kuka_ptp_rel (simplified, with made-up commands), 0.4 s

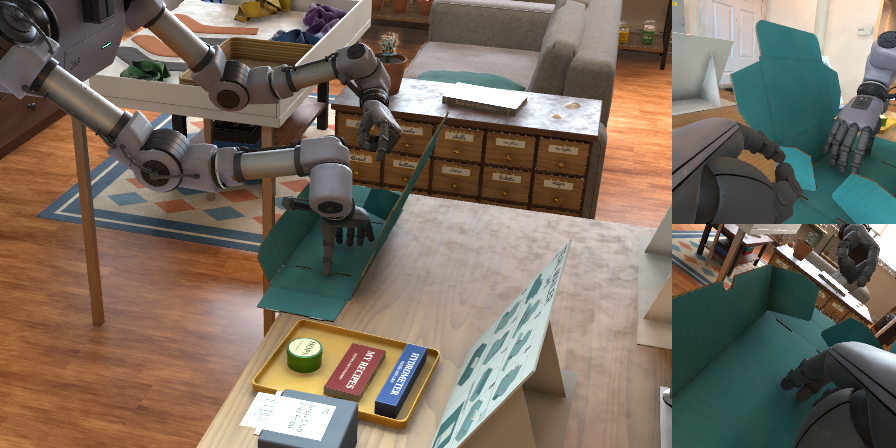R joints 46 -10 56 33 -97 -77, 605 -59 854, -2 5 -100, 0 100 5, 96, tips 14 -16 120, 26 106 124, 5 107 125, -16 106 122, -39 101 104. L joints 30 24 80 81 -85 -16, 574 236 932, -22 -66 -71, -83 51 -22, 0, tips 32 -71 103, 26 -109 122, 5 -38 70, -11 -36 61, -27 -35 55. Torso joints 440. Base. Camera 1059 -1665 1781, -24 85 -46, 96 29 2

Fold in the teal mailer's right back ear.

R: GRIP(92.6)
L: GRIP(93.7)
L: SET_thumb({thumb_x -15.3, thumb_y 62.2, thumb_z 5.6})
L: SET_index({index_x 0.0, index_y 2.3, index_z 1.1})
L: SET_middle({middle_x 0.0, middle_y -58.3, middle_z 38.9})
L: SET_ring({ring_x -5.6, ring_y -64.3, ring_z 50.5})
L: SET_little({little_x -13.0, little_y -64.1, little_z 45.2})
